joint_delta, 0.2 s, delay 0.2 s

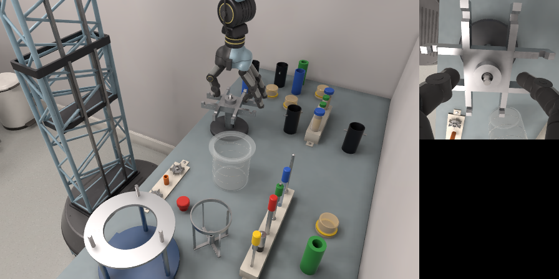R joints -16 66 4 120 34 -7 -29, 501 161 152, -1 0 -100, 97 23 -1, 77, tips 0 -52 176, 30 104 172, 0 48 178, -30 104 172. Torso joints 907. Base. Camera 917 -676 746, -39 65 -65, 86 51 0

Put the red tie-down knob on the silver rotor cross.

R551416478556462535478485t500509500i500521485m500492500r500520485 B500500500
